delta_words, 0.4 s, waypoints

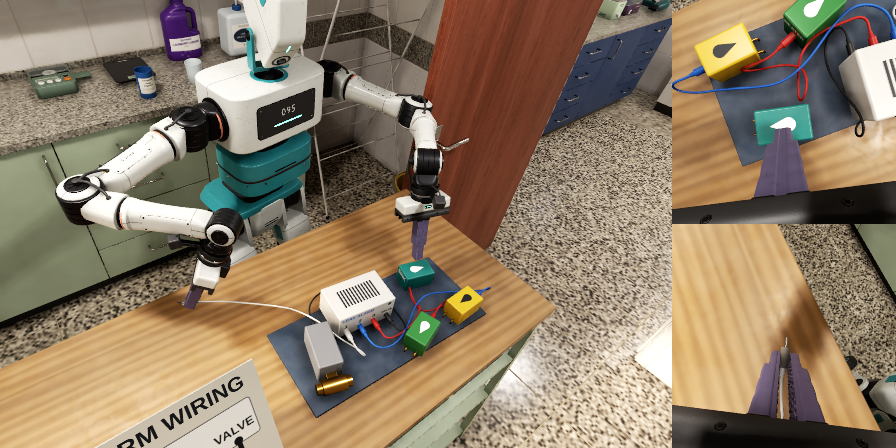R -276 854 624, -39 92 -3, -8 0 100, 11. L 277 819 780, 8 97 -22, -94 -1 -35, 0. Base. Camera 919, 5 68 73, 100 -8 0

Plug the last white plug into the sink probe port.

R right 44 up 29 away 8 tipaway 2 ccw 18 tipright 7 close 11 L right 8 up 6 near 2 ccw 19 tipleft 7 open 1 B500500500
